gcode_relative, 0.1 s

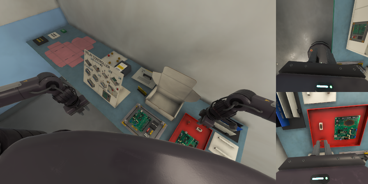R 358 -339 116, 0 1 -100, -88 48 0, 14. L 289 381 148, 0 0 -100, 80 -60 0, 30. Base. Head 10 58. Camera 122 12 743, 52 9 -85, 17 -99 0

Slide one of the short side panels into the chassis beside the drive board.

T1 G91 G1 X1.8 Y-27.2 Z-0.6 A0.1 B0.0 C0.2 S13.7
T2 G91 G1 X0.0 Y-0.3 Z0.1
